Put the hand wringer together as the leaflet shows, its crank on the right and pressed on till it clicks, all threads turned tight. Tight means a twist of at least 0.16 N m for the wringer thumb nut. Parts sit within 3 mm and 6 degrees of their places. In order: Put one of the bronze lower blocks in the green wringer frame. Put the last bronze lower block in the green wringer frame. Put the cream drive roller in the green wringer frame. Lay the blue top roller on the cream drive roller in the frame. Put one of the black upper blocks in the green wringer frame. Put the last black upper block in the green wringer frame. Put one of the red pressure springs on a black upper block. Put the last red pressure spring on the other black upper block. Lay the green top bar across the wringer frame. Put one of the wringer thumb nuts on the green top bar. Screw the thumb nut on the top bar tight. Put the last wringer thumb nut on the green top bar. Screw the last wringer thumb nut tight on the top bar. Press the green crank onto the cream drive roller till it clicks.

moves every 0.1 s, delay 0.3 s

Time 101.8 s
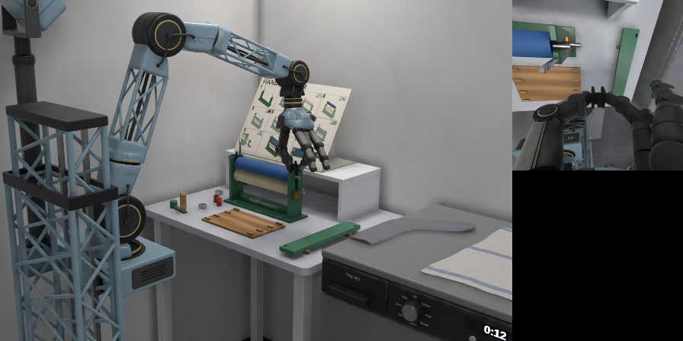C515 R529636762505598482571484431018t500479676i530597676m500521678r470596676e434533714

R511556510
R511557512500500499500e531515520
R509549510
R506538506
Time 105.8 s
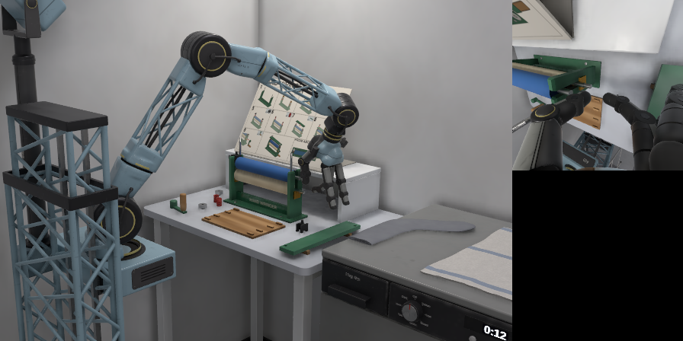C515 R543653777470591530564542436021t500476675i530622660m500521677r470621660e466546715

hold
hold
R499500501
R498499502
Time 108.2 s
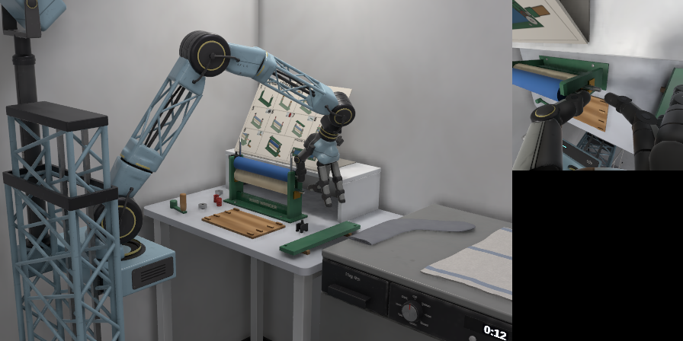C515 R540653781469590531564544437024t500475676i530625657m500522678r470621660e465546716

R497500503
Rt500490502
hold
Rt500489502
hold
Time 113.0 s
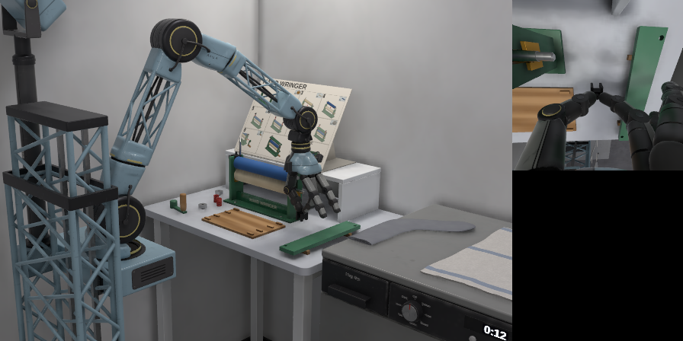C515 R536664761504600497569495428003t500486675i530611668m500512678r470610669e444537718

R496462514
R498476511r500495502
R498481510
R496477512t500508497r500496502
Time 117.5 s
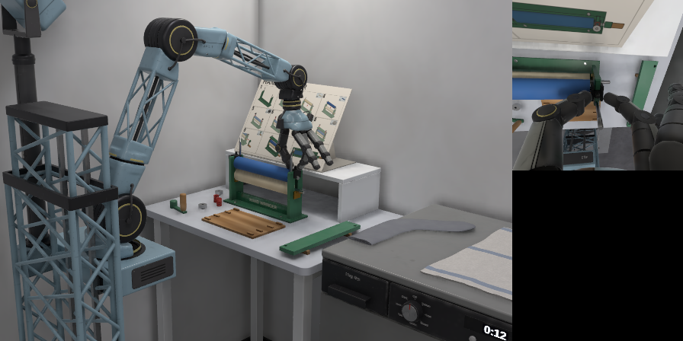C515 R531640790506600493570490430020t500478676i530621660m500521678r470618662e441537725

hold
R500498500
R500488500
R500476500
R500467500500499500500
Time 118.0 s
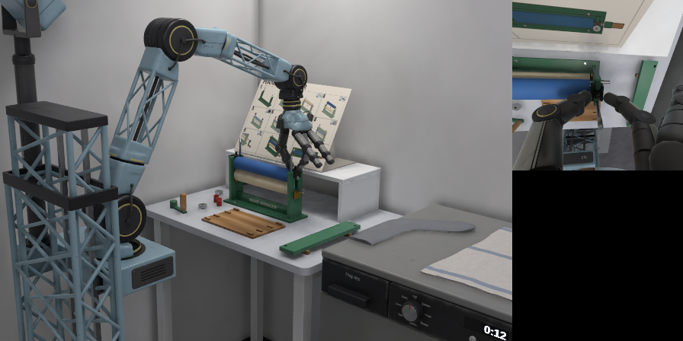C515 R531640790506600493570490430020t500478676i530624657m500521678r470624657e441537725

R498466501500498500500t500498500m500502500
R492474504500492501500t500494500m500505500
R485484507500485502500t500493500m500507500
R478494512500476502500m500505500
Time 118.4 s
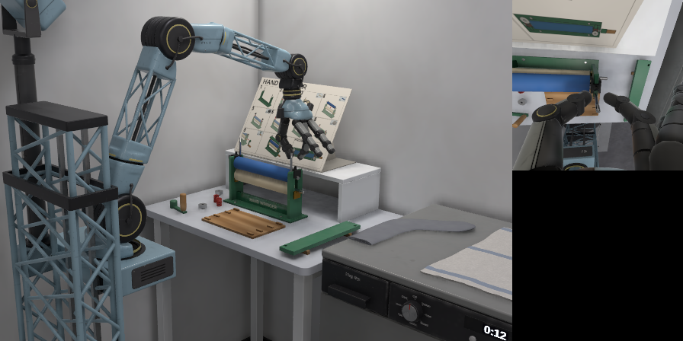C515 R531630790507600493571490430020t500478676i530624657m500521678r470624657e440536724

R471500515500470502500
R467503516500467502500
R467504516500467502500
R467503516500467501500
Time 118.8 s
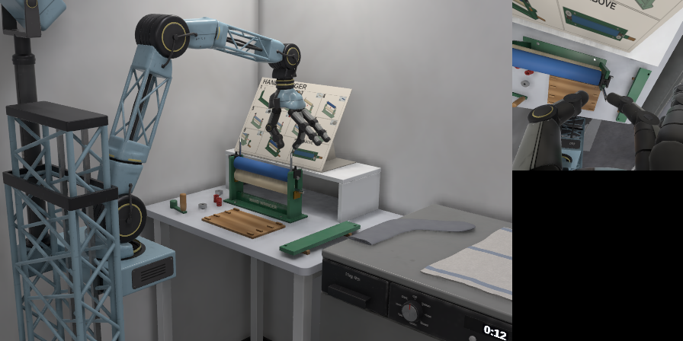C515 R523624794506600495587492452032t500471676i530624657m500527678r470624657e436534721

R467503517500467501500
R467503517501466501500
R468503516501466501500
R468503516501467501500
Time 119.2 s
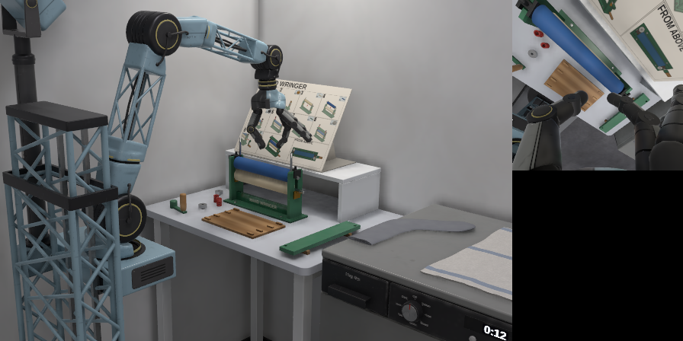C515 R509626801506600498600494499033t500471676i530624657m500527678r470624657e431533719

R467504517500467501500
R467503516500467500500
R467503516501467500500
R467503516501467500500
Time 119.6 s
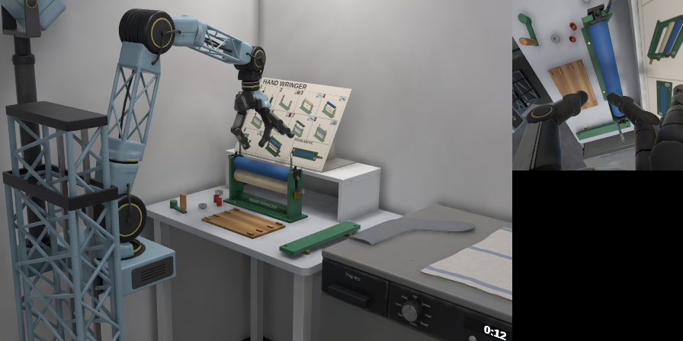C515 R495627809505600501588495547033t500471676i530624657m500527678r470624657e427531717

R467504517501466499500
R468504516501466499500
R469505515501467499500
R474509514501467499500
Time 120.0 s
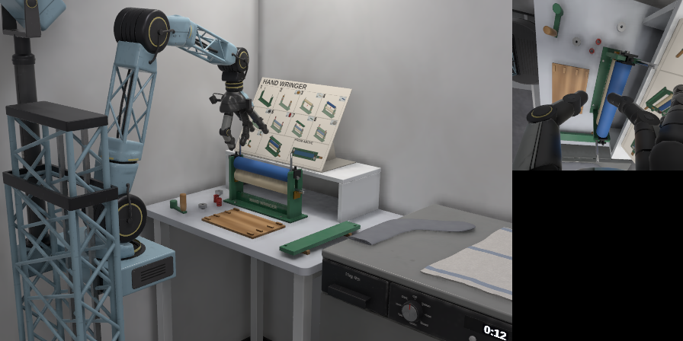C515 R482629816505600504554494584033t500471676i530624657m500527678r470624657e424530716

R479515511502467498500
R487523506502467498500
R493529503502467497500
R497534501501467497500
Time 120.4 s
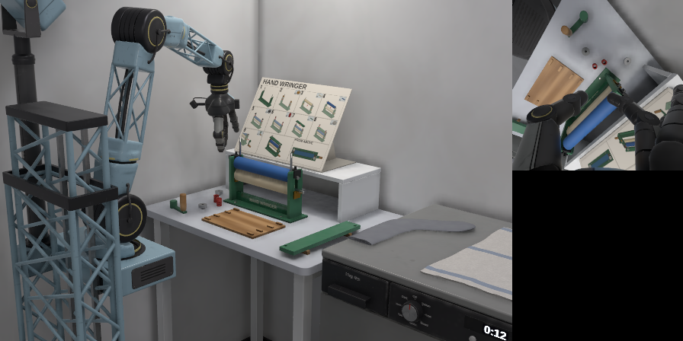C515 R469632822504600508507492599033t500471676i530624657m500527678r470624657e422530716

R499536500501467497500
R500537499502466496500
R501537499502466496500
R500536499502467496500
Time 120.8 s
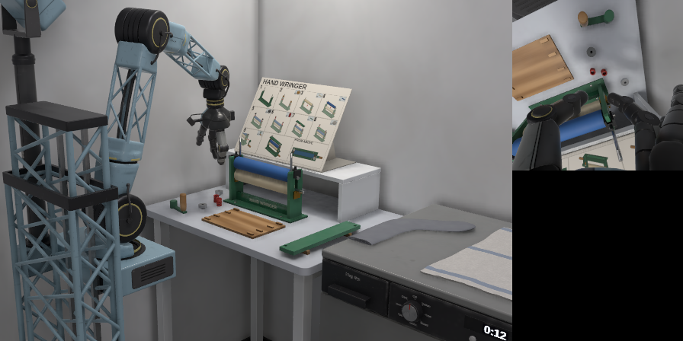C515 R466645824503599511458491590033t500471676i530624657m500527678r470624657e424531717

R500536500502468495500
R499532499502471495500
R500527499502475496500
R500519499501482497500
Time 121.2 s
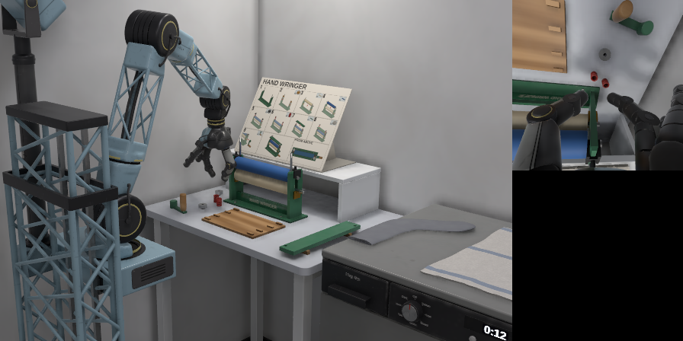C515 R467661824502599515420493559033t500471676i530624657m500527678r470624657e430533720

R500512500501489498500
R500507500501494499500
R500504500500496500500
R500502500
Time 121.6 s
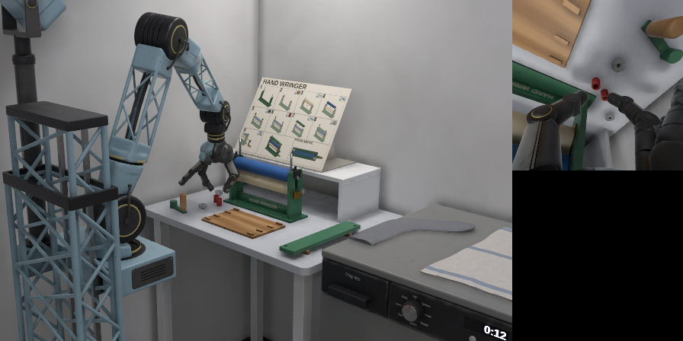C515 R466671823502599517405497530033t500471676i530624657m500527678r470624657e435535723

hold
hold
hold
R501509499
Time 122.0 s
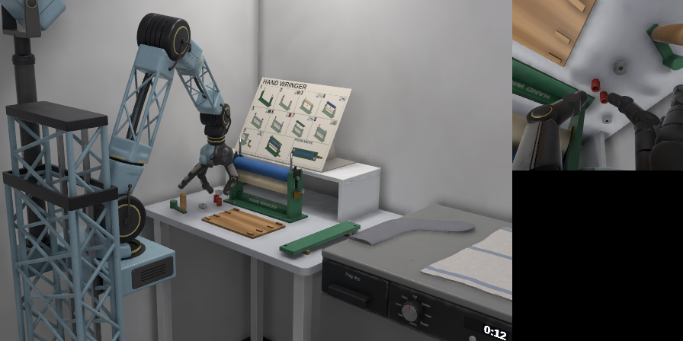C515 R466673824501598517403497525033t500471676i530624657m500527678r470624657e437535724

R502518498e510505505
R501520498e511506506
R500514499t500501500m500498500
R500509499t500505500m500495500
R500507500
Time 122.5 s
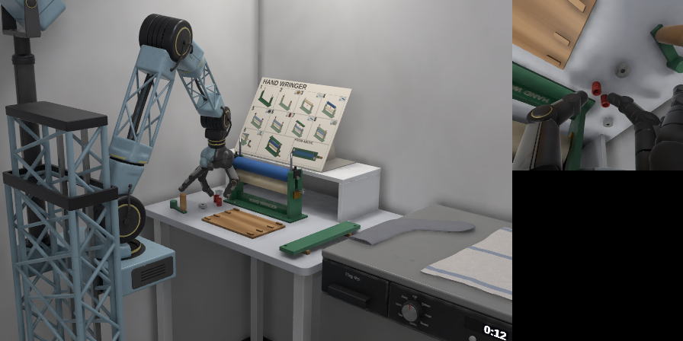C515 R467677823501599517403497525033t500471676i530624657m500527678r470624657e439536725

Rt500505500m500495500
Rt500505500m500495500
Rt500505500m500495500
Rt500505500m500495500
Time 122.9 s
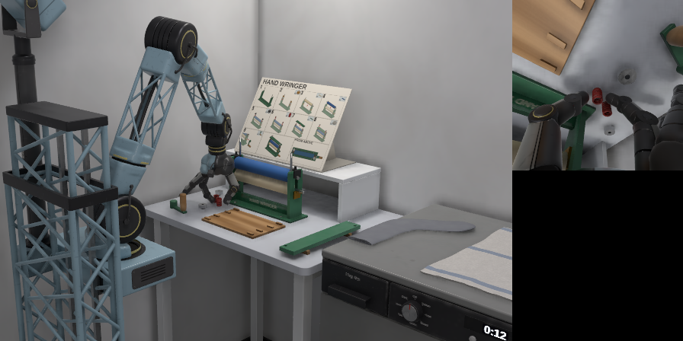C515 R467681823501598517403497525027t500474676i530624657m500524678r470624657e442538727

Rt500505500m500495500
Rt500501500m500497499
Rt500504498i500496504m500492497r500497503
Rt500506497i500493506m500488495r500493506
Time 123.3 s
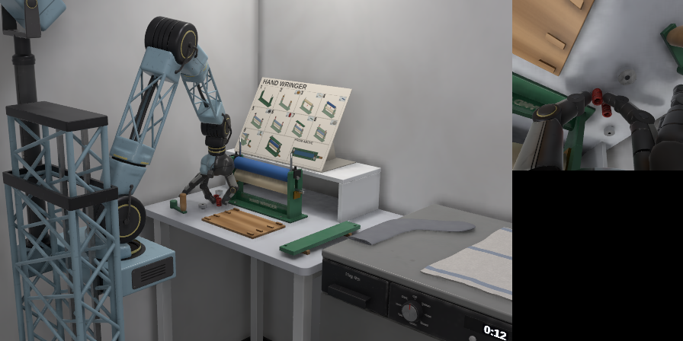C515 R467681823501598517403497525017t500479676i530624657m500519679r470624657e442538727

Rt500507497i500493506r500493506
Rt500508497i500492506m500488495r500492506
Ri500492506r500492506
Ri500492506m500488496r500492506
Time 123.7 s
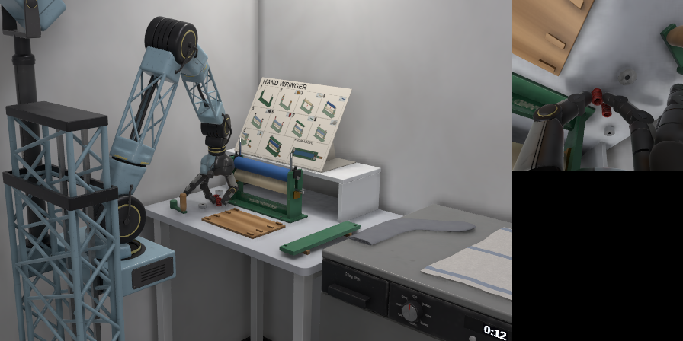C515 R467682823501598517403497525015t500479676i530620661m500518678r470620661e442538727

R500495500i500492505r500492505
R501485500i500492505r500492505
R501471500500501499500i500493504r500494504
R500458500500503499500i500492504r500493504
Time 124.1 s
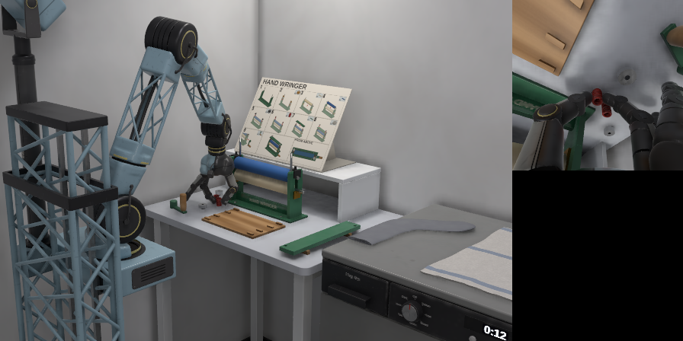C515 R467681823501598517403497525015t500479675i530611668m500518678r470611668e442538727

R500448500500506500500
R502441502500507501500i500494503r500498501
R506440506500508501500i500494503r500498501
R511442513500508500500
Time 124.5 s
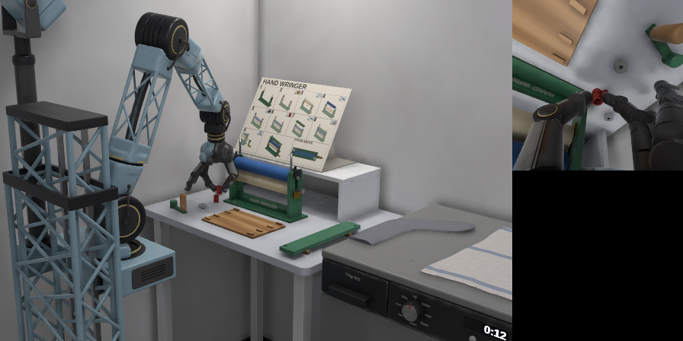C515 R467668823503598517404498528015t500479675i530602673m500518678r470603673e436535722

R517445519499509500500
R521449525499508500500
R522457526500507500500
R520466522500506500500r500498501
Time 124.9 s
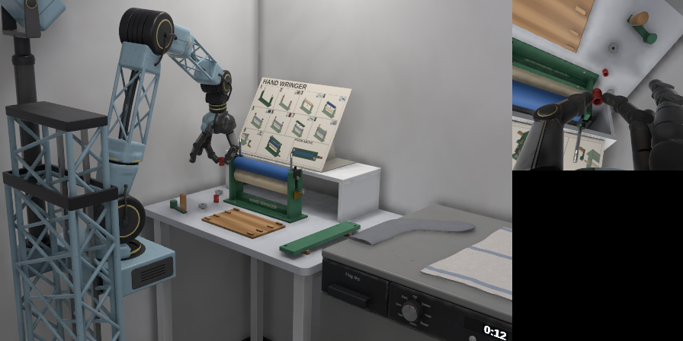C515 R469646825504598518407497537015t500479675i530596676m500518678r470600674e427531715

R516475517500505500500
R510484512500503500500
R506491507500502500500
R503494504
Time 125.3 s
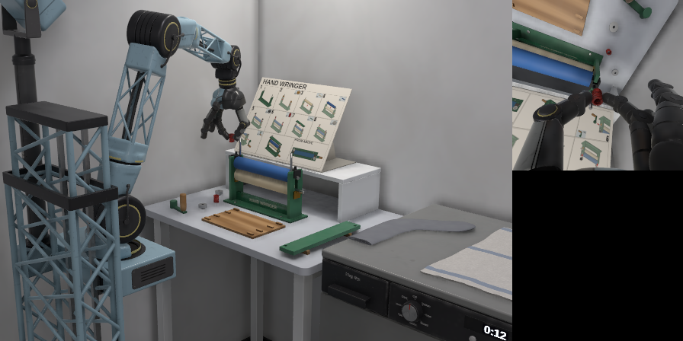C515 R478625836506598516412497548015t500479675i530595676m500518678r470599675e431533719

R502496502
R501499501
hold
hold
